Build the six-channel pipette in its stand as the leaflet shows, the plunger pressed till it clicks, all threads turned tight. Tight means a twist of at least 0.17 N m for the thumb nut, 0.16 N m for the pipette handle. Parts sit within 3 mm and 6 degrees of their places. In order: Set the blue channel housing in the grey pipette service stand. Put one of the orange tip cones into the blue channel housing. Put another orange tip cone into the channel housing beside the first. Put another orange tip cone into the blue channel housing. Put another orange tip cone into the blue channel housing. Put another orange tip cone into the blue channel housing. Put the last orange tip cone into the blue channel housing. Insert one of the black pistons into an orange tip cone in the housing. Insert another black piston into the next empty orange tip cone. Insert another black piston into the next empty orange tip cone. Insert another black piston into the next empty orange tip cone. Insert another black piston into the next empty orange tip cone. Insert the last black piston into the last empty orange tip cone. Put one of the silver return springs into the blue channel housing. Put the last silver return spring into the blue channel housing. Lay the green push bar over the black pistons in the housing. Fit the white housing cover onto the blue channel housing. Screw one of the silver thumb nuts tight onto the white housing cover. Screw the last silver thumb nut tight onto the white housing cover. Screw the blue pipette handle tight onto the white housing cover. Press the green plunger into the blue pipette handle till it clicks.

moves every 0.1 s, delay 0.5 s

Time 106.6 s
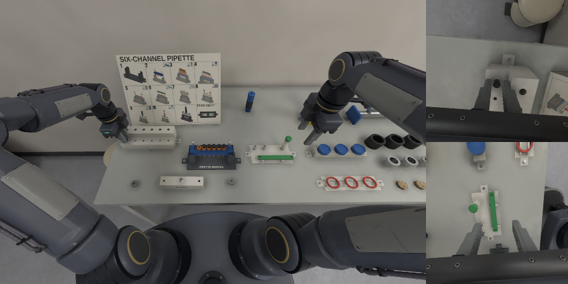C556 R576609332500600500501500400050e580533255 L412645354500600500500500600017e408548285 E494555

L500499499
hold
hold
hold
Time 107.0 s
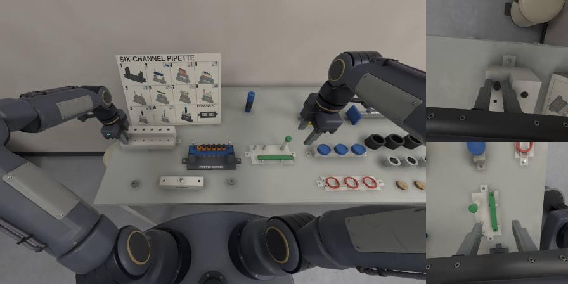C556 R576609332500600500501500400050e580533255 L411646354500600500500500600017e408548286 E494555

hold
hold
L500486500
L502472499
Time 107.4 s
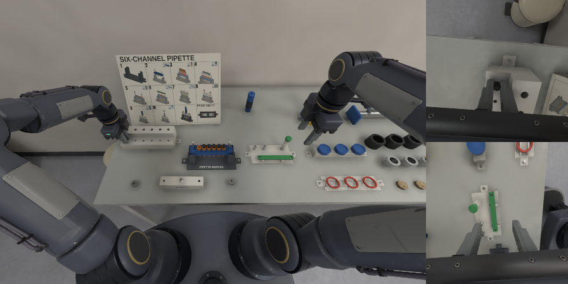C556 R576609332500600500501500400050e580533255 L411646354500600500500500600010e408548286 E494555

L509459497
L519457494
L534462491
L546472488
L552481486
L555483486
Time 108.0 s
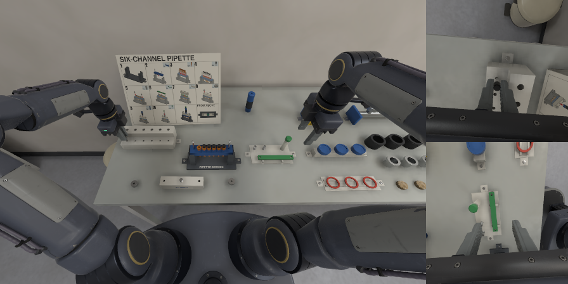C556 R576609332500600500501500400050e580533255 L412639354500600500500500600010e408547284 E494555

L555484486
L554485486e508497500
L554485485
L555485485
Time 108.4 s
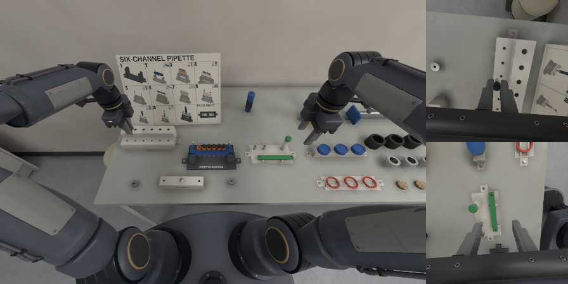C556 R576609332500600500501500400050e580533255 L427625350500600500500500600010e413541278 E494555

L554485486
L553485486
L553486486
L550488486
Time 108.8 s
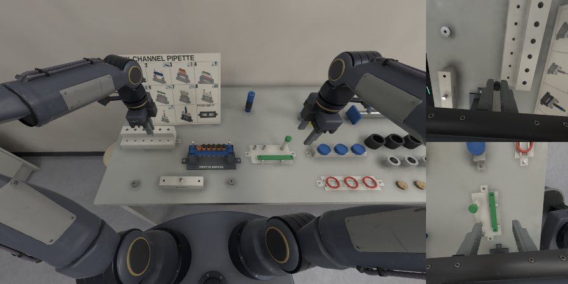C556 R576609332500600500501500400050e580533255 L450618344500600500500500600010e418538276 E494555

L539497489
L529505492
L517514495
L508520497
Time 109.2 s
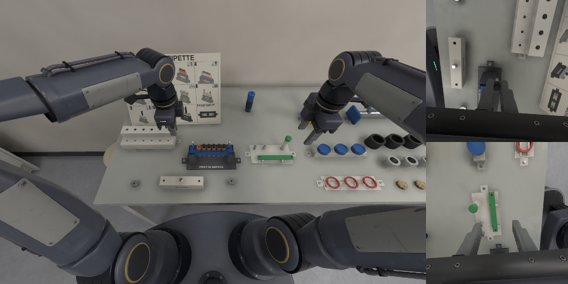C556 R576609332500600500501500400050e580533255 L470613339500600500500500600010e424537279 E494555

L503522498
L500520499
L499513499
hold
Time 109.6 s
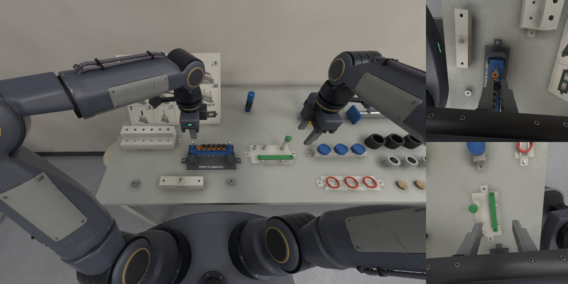C556 R576609332500600500501500400050e580533255 L487611335500600500500500600010e430537284 E494555

hold
hold
hold
L500501499
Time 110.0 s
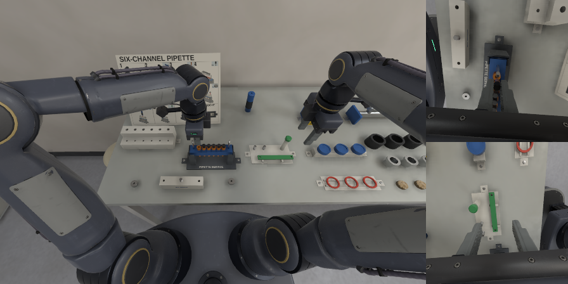C556 R576609332500600500501500400050e580533255 L489621334500600500500500600010e431538287 E494555

L500503499
L500505499
L499504499
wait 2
L500499499
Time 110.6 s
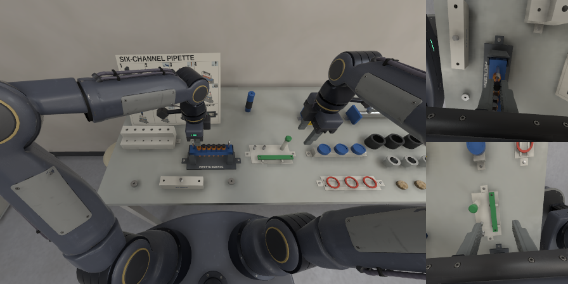C556 R576609332500600500501500400050e580533255 L489622334500600500500500600010e432538287 E494555

L500500499
L500504499
L499508499
L499510499
L500510499
L500511499
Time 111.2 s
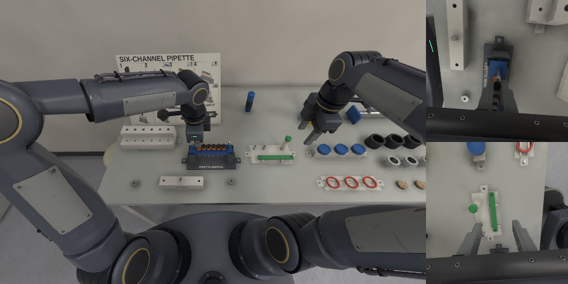C556 R576609332500600500501500400050e580533255 L489623334500600500500500600010e432539288 E494555

L499512499
L499509498
hold
hold
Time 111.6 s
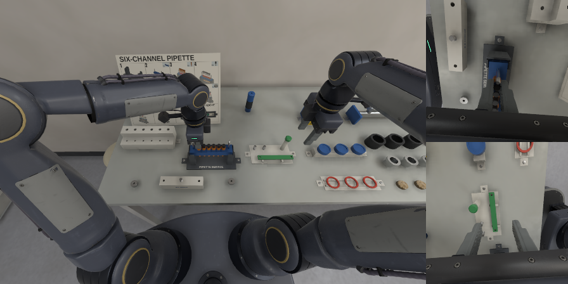C556 R576609332500600500501500400050e580533255 L489626334500600500500500600010e432539289 E494555

R492507504499500500472 L499503499
R484516508 L499500499499500500510
R474525513 L499499499499500500507
R469531515 L499497499500500500500
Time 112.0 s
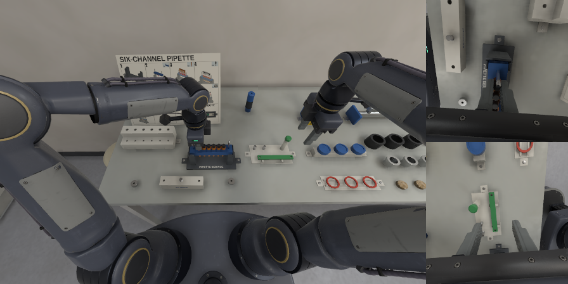C556 R576609332500600501501501400050e580533256 L489628334500600500500500600010e432540290 E494555

R465535518 L499487498
R465535518 L499474498
R466535517501500500500 L496461499
R468535516 L489456499
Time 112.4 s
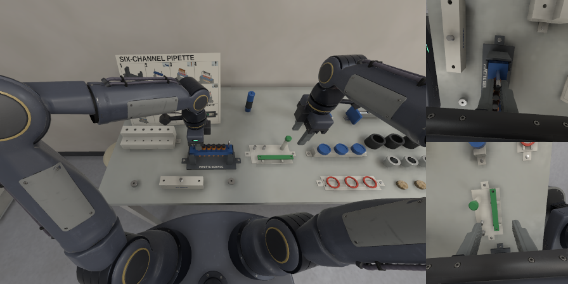C556 R572614334500600499501499400050e579533259 L489628334500600500500500600010e432539290 E494555

R474532513 L472465498
R482528509 L456481497
R489527505 L446492496
R494526502 L445498497
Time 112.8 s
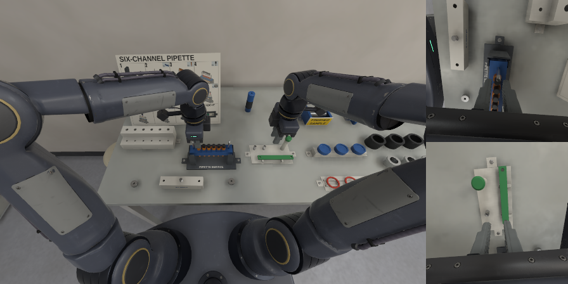C556 R557629342500600499501499400022e576533274 L489621334500600500500500600017e432538287 E494555

R498525500 L443500497
R499520500 L445500497
R500511499 L446500496
L445500497
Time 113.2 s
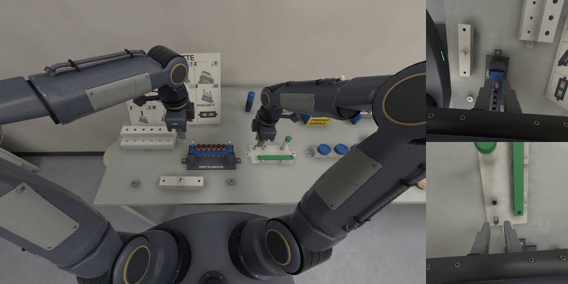C556 R548642347500600499501499400022e571535288 L476609333500600500500500600017e426535277 E494555

L446500497
L451500497
L460500497
L473500498
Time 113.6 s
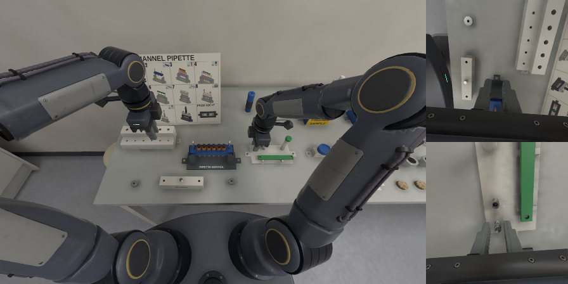C556 R547652348500600500501500400022e568538296 L453608333500600500500500600017e420534264 E494555

L486500499
hold
hold
hold
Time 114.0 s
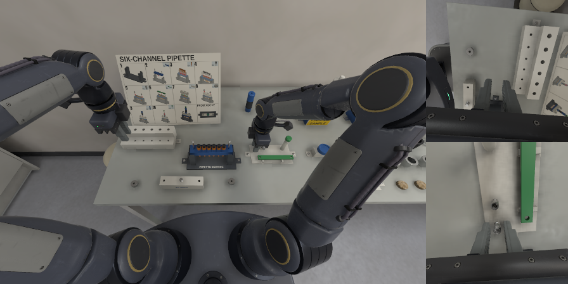C556 R547652348500600500501500400022e568538296 L433609332501600500500500600017e419534257 E494555

hold
hold
R501500499 L501500499
hold
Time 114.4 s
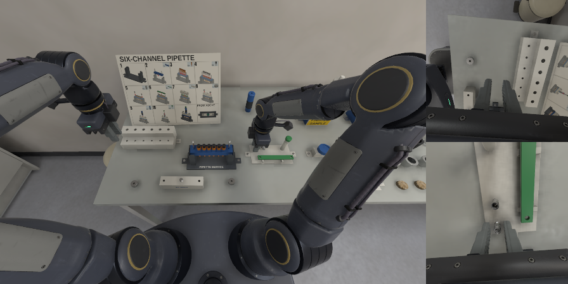C556 R547652348500600500501500400022e568538296 L426609332500600500500500600017e419533255 E494555

L501499499
L501499499
hold
R500499500500500500487
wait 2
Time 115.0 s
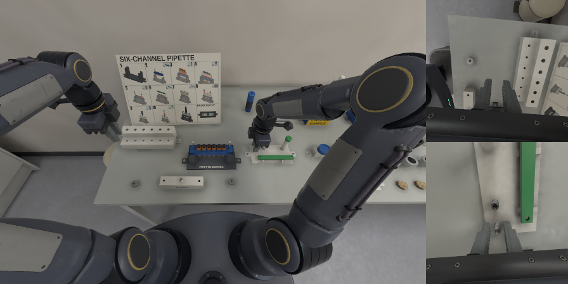C556 R547652348500600500501500400022e568538296 L426609331500600500500500600017e419533256 E494555

hold
hold
hold
R501498499
R501488499500500500497
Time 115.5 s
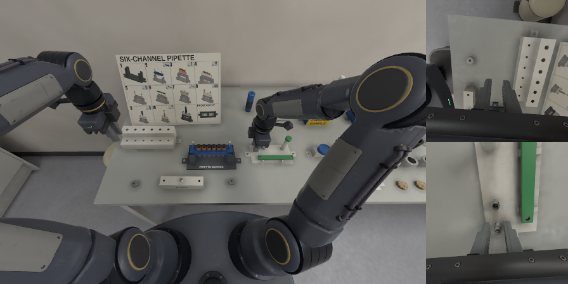C556 R547652348500600500501500400022e568538296 L426609331500600500500500600017e419533256 E494555

R500476499
R499462499
R498453499
R493448498
R486450496
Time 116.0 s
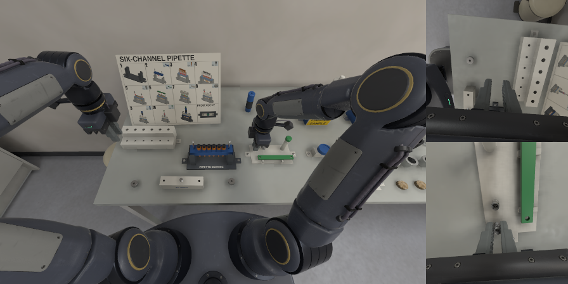C556 R547652348500600499501499400011e568538296 L426609331500600500500500600017e419533255 E494555

R475456493
R465466491
R456477489
R451486488
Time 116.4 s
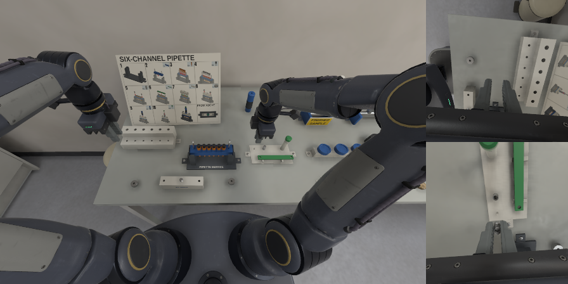C556 R547635348500600500501500400011e571535288 L426609331500600500500500600017e419533256 E494555

R448491487
R447492487
R449492488e477499510
R449492488
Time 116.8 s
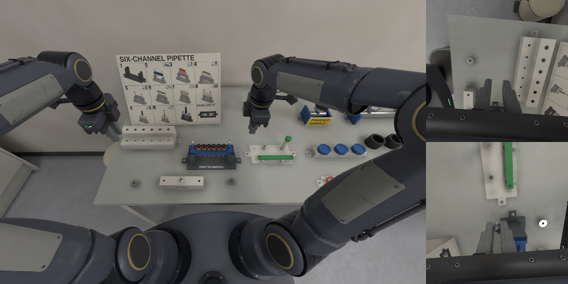C556 R535618345500600500501500400011e571533281 L426609332500600500500500600017e419534256 E494555

R451493488
R453494488
R460496490
R470500492
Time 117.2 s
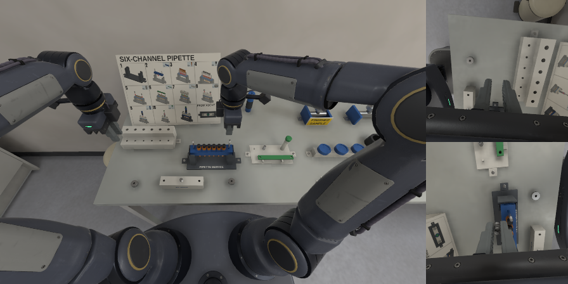C556 R516615341500600500500500400011e565532284 L426609332500600500500500600017e419533256 E494555

R481506495
R489510497
R496508498
hold
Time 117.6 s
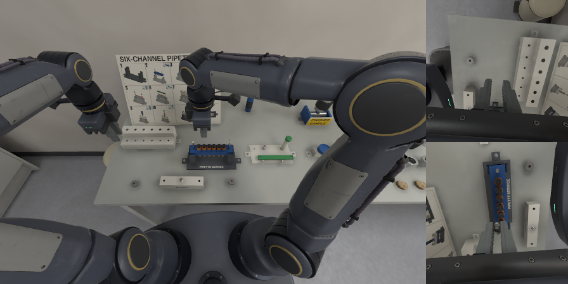C556 R493612336500600500501500400011e554533289 L426609332500600500500500600017e419533256 E494555

hold
hold
hold
hold
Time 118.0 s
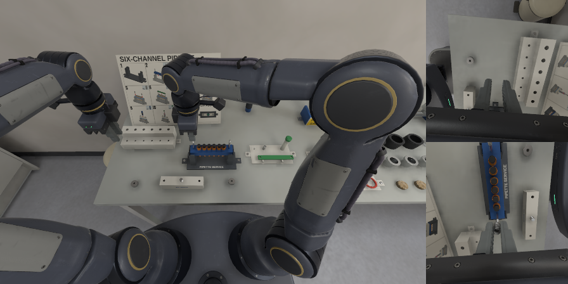C556 R485615334500600499500499400011e547534292 L426609332500600500500500600017e419533256 E494555

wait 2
R501500499
R501501499
R501503499
R501505499
hold
R501501499
hold
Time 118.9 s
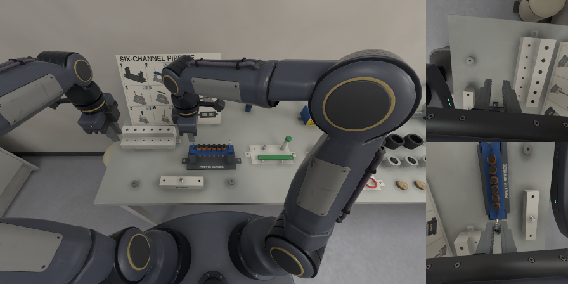C556 R485615334500600500501500400011e547534292 L426609332500600500500500600017e419533256 E494555

hold
R501507500
R500515500
R501521499
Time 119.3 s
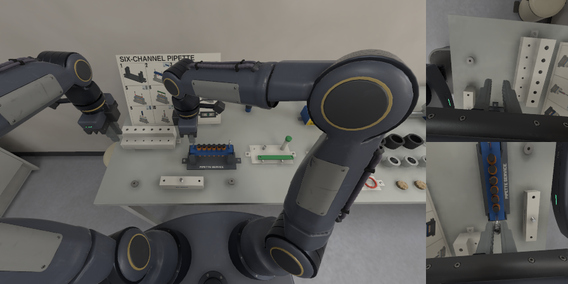C556 R485617334500600500501500400011e547534292 L426609332500600500500500600017e419533256 E494555

R501521499
R501519499
R500514499
R500509499
R501505499501500500511
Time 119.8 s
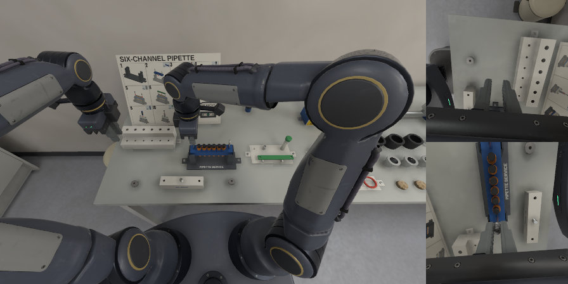C556 R485620334500600500501500400011e546535293 L426609332500600500500500600017e419533256 E494555

hold
hold
hold
hold
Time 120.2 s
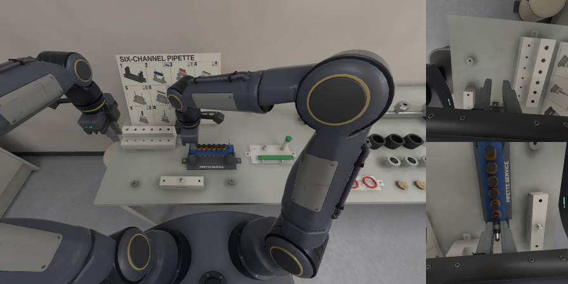C556 R485628334500600499500499400011e545536295 L426609332500600500500500600017e419533256 E494555

hold
R500497499
R500487499
R501473499
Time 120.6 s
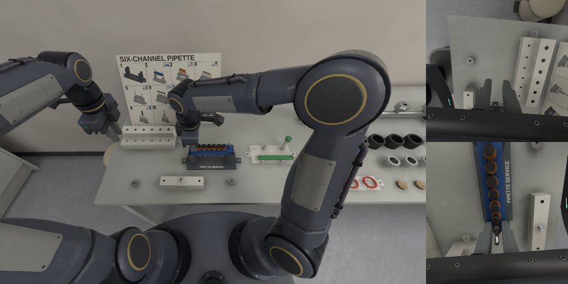C556 R485629334500600500501500400022e544536296 L426609332500600500500500600017e419533256 E494555

R504460500
R511454501
R528467505
R546486508
R555502510
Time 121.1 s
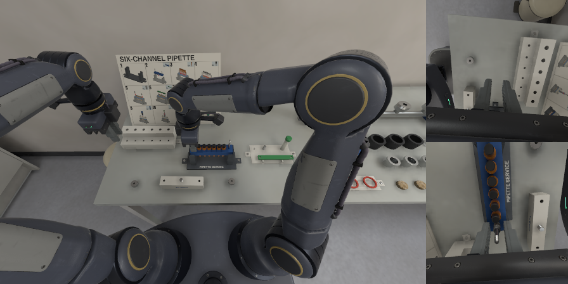C556 R485627334500600500500500400022e545535295 L426609331500600500500500600017e419533256 E494555

R556507510
R557510510
R555510509
R555510510
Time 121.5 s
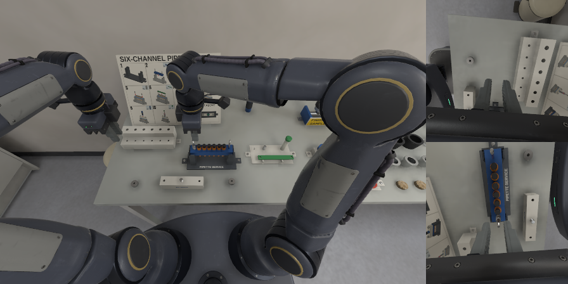C556 R491612335500600501501501400022e552533290 L426609332500600500500500600017e419534256 E494555

R556511510
R556511510
R554511509
R552516509
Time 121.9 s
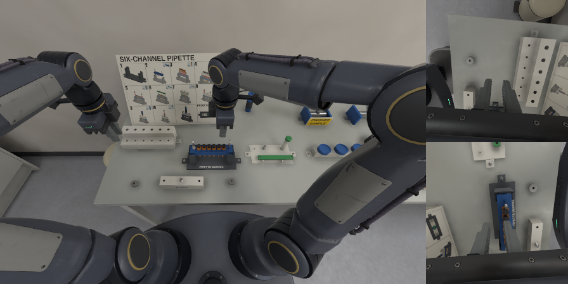C556 R513614340500600500500500400022e564532284 L426609332500600500500500600017e419533256 E494555

R546524508
R534536506
R519543503
R508547501
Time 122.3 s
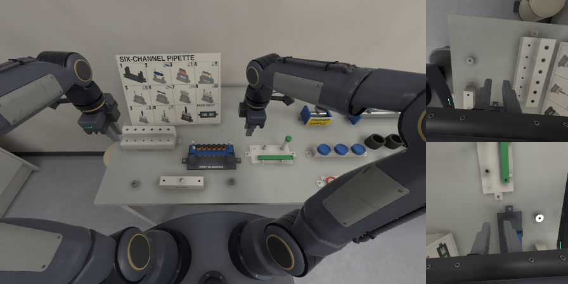C556 R536618344500600500501500400022e571532279 L426609332500600500500500600017e419533256 E494555

R503546500e492507527
R500538499
R499528499
R500516499
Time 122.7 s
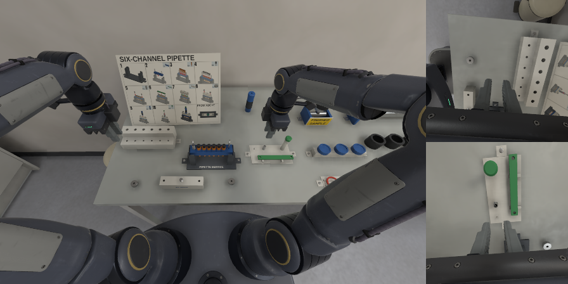C556 R555629347500600500501500400022e574534281 L426609332500600500500500600017e418533256 E494555

R500507499
hold
hold
R500499499500500500487
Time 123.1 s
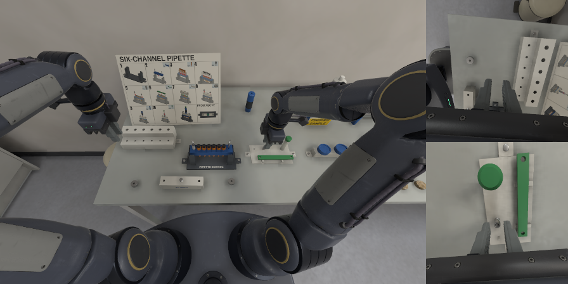C556 R557648348500600500501500400022e571537291 L426609332500600500500500600017e419533256 E494555

hold
hold
hold
hold
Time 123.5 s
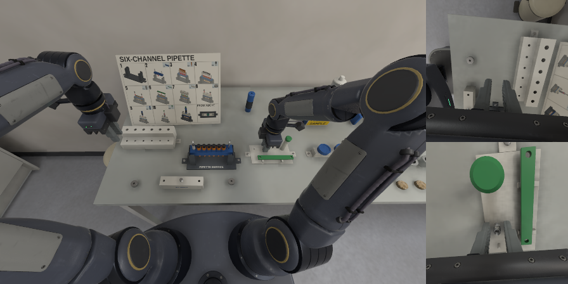C556 R557652348500600500500500400022e571538294 L426609331500600500500500600017e419533256 E494555

hold
hold
R500499499500500500497
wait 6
R500487499
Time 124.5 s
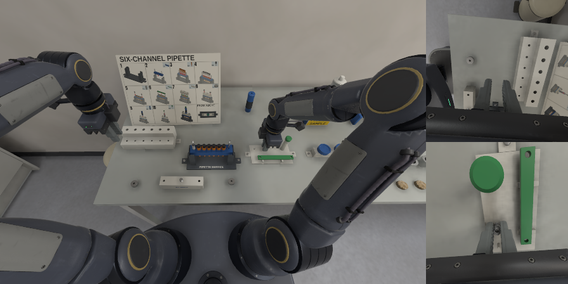C556 R557652348500600500500500400011e571538294 L426609331500600500500500600017e419533256 E494555

R498474499
R491462497
R483457493
R472457490
R463464487
R457467485
R456469484
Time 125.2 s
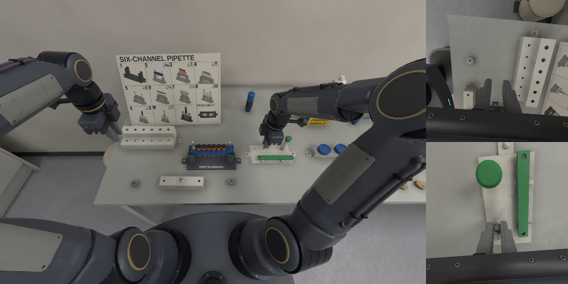C556 R557647348500600500500500400011e572536291 L426609331500600500500500600017e419533255 E494555

R456469484
R458471485
R462475486
R468483488
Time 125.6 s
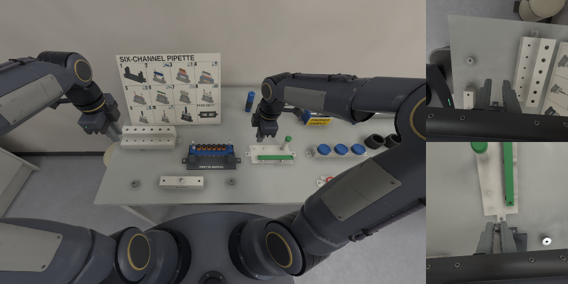C556 R544629343500600500501500400011e572533281 L426609332500600500500500600017e419534256 E494555

R478495492
R487504495
R494505497
R498502498500500501500
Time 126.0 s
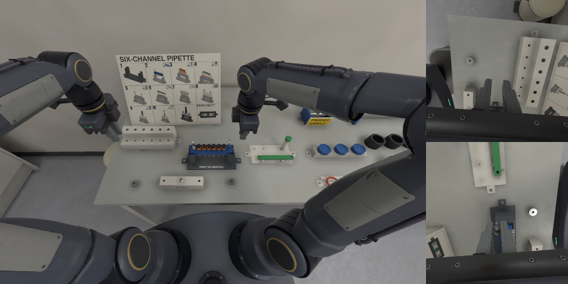C556 R526616337501600500500500400011e570532278 L426609332500600500500500600017e419534256 E494555

hold
hold
R501500499
R501501499
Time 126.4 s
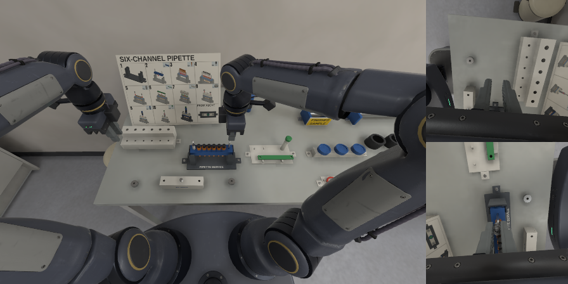C556 R517615335500600500500500400011e567531279 L426609332500600500500500600017e419534256 E494555

R501503499
R501505499
R500504499
hold
hold
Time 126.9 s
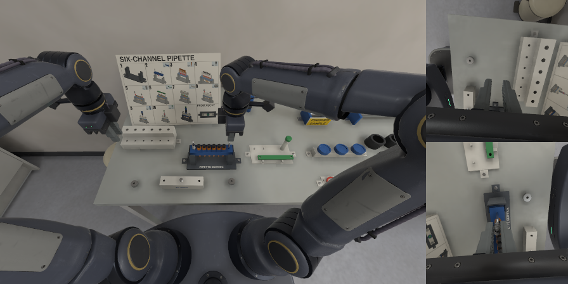C556 R517615334500600500500500400011e567531279 L426609332500600500500500600017e419533256 E494555

hold
R501507499
R501515499
R501521499
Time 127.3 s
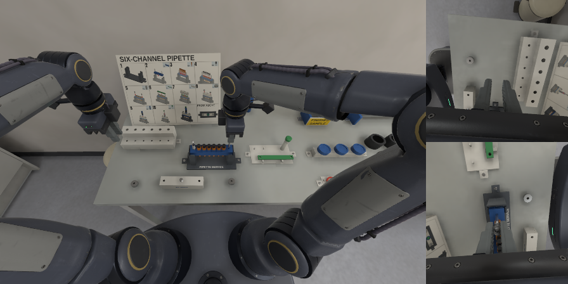C556 R517617334500600500500500400011e567532280 L426609332500600500500500600017e419534256 E494555

R500521499
R500519499
R500515499
R501510499
R501504500500500500511
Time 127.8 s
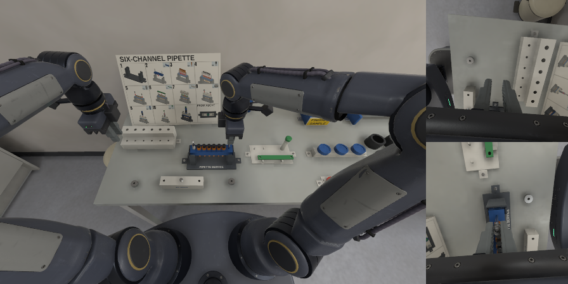C556 R517620334500600500500500400011e566532281 L426609332500600500500500600017e419534256 E494555

hold
hold
hold
hold
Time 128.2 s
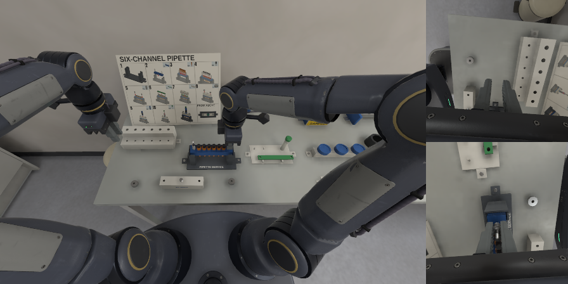C556 R517628334500600500500500400011e565532284 L426609332500600500500500600017e419533256 E494555

hold
R500498499
R500487499
R501474499
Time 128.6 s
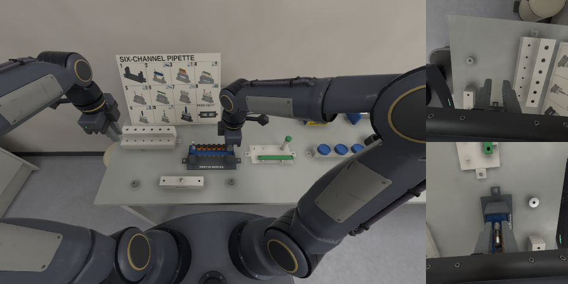C556 R517629334500600500500500400015e564532284 L426609332500600500500500600017e419533256 E494555

R504460499
R510457499500500500508
R528470500
R546493501
R555509501
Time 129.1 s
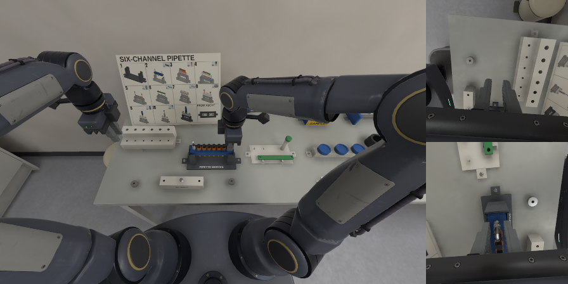C556 R517627334500600500500500400022e565532284 L426609332500600500500500600017e419533256 E494555

R556515501
R555517501
R556517500
R554517500
